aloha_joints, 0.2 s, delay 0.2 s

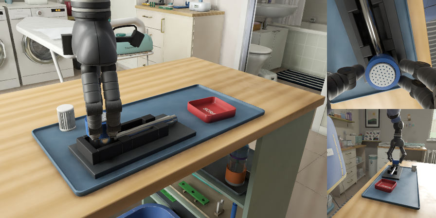R joints 128 4 -107 111 -62 30 52, 575 175 85, 0 0 -100, -84 55 0, 56, tips 0 -40 176, 15 39 178, -15 39 177. Torso joints 464. Camera 208 477 321, 54 -73 -42, -80 -60 2
[2.231, 0.070, -1.875, 1.941, -1.087, 0.517, 0.907, 0.37, 0.000, -0.040, 0.176, 0.015, 0.039, 0.178, -0.015, 0.039, 0.177, 0.464]

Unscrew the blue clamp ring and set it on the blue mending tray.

[2.168, 0.085, -1.807, 1.936, -1.181, 0.484, 1.685, 0.37, 0.000, -0.040, 0.176, 0.015, 0.038, 0.178, -0.015, 0.039, 0.177, 0.465]
